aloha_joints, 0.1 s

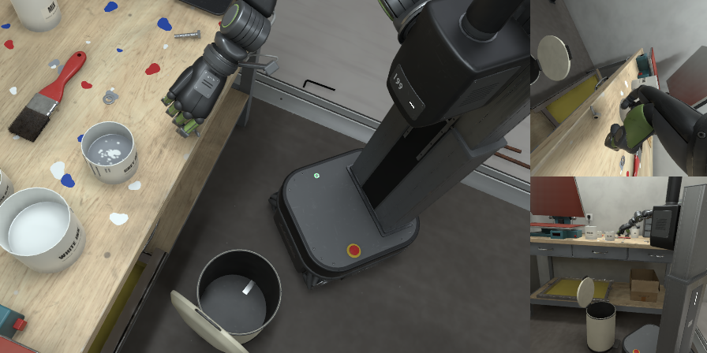R joints 137 56 41 117 73 36 -167, 537 -116 931, 36 -27 -89, 67 74 4, 23, tips 18 24 97, 20 77 98, 6 50 71, -12 46 64, -26 44 58. Torso joints 709. Camera 674 350 1736, -26 -34 -90, -91 39 12
[2.394, 0.969, 0.712, 2.037, 1.276, 0.629, -2.915, 0.27, 0.018, 0.024, 0.097, 0.020, 0.077, 0.098, 0.006, 0.050, 0.071, -0.012, 0.046, 0.064, -0.026, 0.044, 0.058, 0.709]

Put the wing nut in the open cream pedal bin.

[2.374, 0.989, 0.692, 2.046, 1.246, 0.568, -2.973, 0.24, 0.018, 0.026, 0.097, 0.020, 0.075, 0.098, 0.006, 0.050, 0.071, -0.012, 0.046, 0.063, -0.026, 0.044, 0.058, 0.709]
